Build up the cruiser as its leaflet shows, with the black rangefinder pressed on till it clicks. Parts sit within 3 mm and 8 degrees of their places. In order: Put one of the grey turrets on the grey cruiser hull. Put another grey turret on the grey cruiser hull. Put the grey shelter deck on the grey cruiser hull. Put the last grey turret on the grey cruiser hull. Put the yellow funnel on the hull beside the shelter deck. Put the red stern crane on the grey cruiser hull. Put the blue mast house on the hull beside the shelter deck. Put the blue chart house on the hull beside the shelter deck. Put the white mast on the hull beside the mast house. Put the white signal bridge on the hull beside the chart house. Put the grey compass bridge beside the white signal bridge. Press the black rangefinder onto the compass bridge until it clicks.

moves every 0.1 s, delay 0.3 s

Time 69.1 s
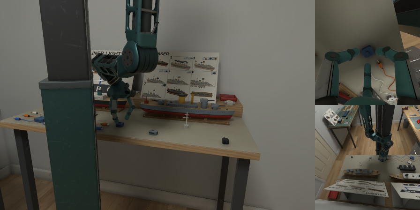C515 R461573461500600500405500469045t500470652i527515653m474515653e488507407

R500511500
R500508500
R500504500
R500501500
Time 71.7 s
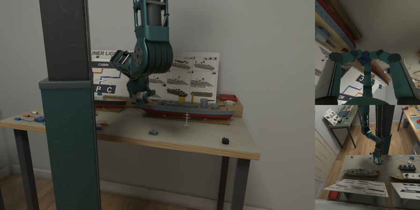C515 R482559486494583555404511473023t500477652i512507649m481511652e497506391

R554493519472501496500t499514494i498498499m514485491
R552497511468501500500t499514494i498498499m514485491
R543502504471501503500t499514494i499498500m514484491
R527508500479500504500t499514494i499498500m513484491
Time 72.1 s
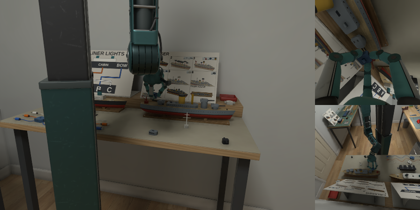C515 R503554497505592538405516473023t500477652i512507650m481511652e490507409

R513510498488500502500t499514493i499498499m513484490
R504505498t499512494i502500500m511486492
Rt499510496i503500501m509487494
Rt499510496i503500501m509488494
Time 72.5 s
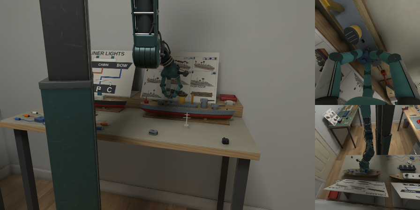C515 R519556498500600502404501471023t500477652i512507650m481511652e493504427

Rt500508497i497498498m508492496
Rt500507498i498499498m506493497
Rm506493497
R500501501t500507497i501501500m506492496
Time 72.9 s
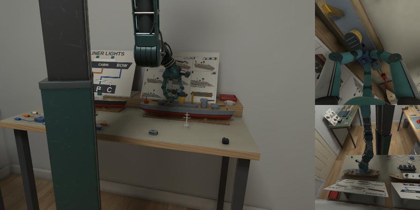C515 R519557498501600500404501471025t500477652i514508651m481511651e493504427

Rt500509496i499499499m508491495
Rt500508496m507492496
Rt500507497i499499500m507493497
Ri501500501m507492497
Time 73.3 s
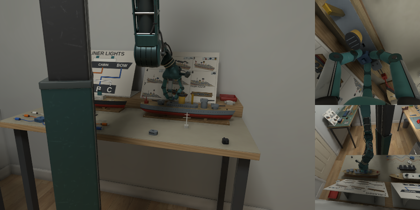C515 R519557498501600500404501471024t500477652i513508649m480511652e493504428

Rt500509496i498499499m509490495
R500500498501497500500t500510496i495497497m511490494
R499501496501495500500t500506498i501501501m506492497
R499502495501494500500t500507498i500500501m508491496
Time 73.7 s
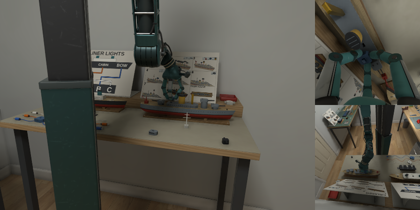C515 R519557498501600500404501471024t500477652i513508650m480512652e493504428

R499502495502494500500t500509497i498499500m509490495
R500501496502495500500t500508497m508492496
Rt500507497i501500500m507492496
R500500500500499500500t500508496i499499499m508491495
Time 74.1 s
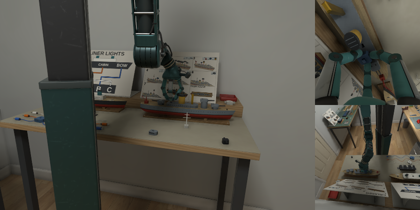C515 R519558497501600501407501464024t500477652i513508650m480511652e493505423

Rt500510496i497498498m510490495
Rm510490495
Rm510490494
Rm510489494
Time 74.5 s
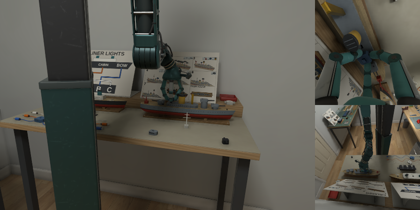C515 R519558496501600503408502461024t500477652i513507650m480511652e493505422

Rm510489494
R500500499m510490495
Rm510490495
Rm510489495
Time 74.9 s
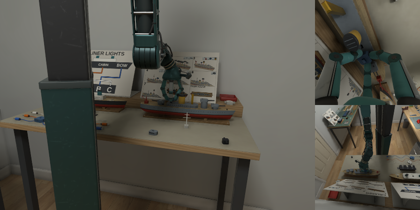C515 R519558496501600503408502461023t500477652i512507649m480511652e493505422

Rm510489494
Rm510489494
Rm510489494
R500500499502502501500m510489495
R500500499504506502500m509489495
R500500499504507502500m509489495
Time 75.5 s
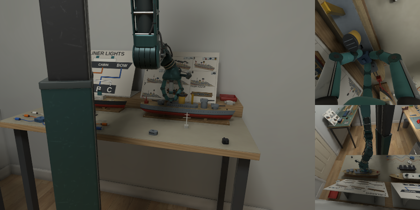C515 R519558496501600503408502461023t500477652i512507649m480511652e493505422

R500502499m510489494
R500503499m510489494
R500503500m510489495
R500504500m509489495
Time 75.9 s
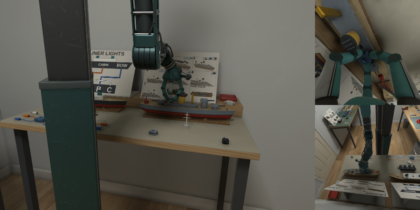C515 R519558495499600507405501468023t500477652i512507649m480511652e493506420

R500504500m509489495
R500504500m510489495
Rm510489495
Rm510489494
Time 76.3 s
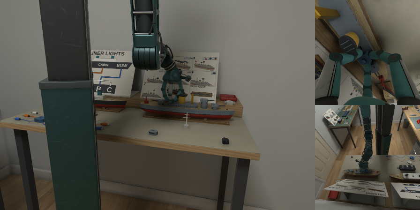C515 R519560495499600507405501467023t500477652i512507649m480511652e493506420

Rm510489494
Ri498498499m510489494
Rt500505498i499499499m505494497
Rt500501500i499500500m500500501
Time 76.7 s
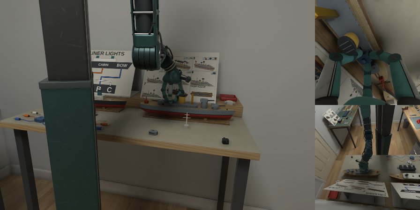C515 R519560495499600507405501467023t500477652i512507649m480511652e493506420

Rt500499500i501500500m499500500
Rt500498500i502501500m499501500
Rt500498500i502501500m499501499
Rt500498500i503502500m498501500
Rt500498500m498501500
